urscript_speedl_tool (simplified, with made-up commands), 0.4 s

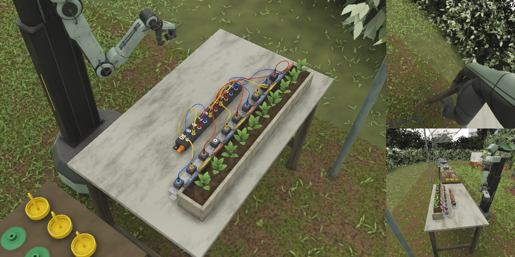R -145 1415 1769, 6 100 -5, 58 1 81, 10, tips 22 35 129, 24 78 130, 8 52 89, -13 48 80. Base. Camera 2270, 0 77 63, 100 0 0

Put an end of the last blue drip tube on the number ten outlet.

speedl(in_tool([0.067, -0.004, 0.192, 0.00, 0.16, -0.07]), a=5)
rq_move(232)
set_thumb([0.000, 0.000, 0.000])
set_index([0.000, 0.000, 0.000])
set_middle([0.000, 0.000, 0.000])
set_ring([0.000, 0.000, 0.000])
set_base([0.000, 0.000, 0.000])
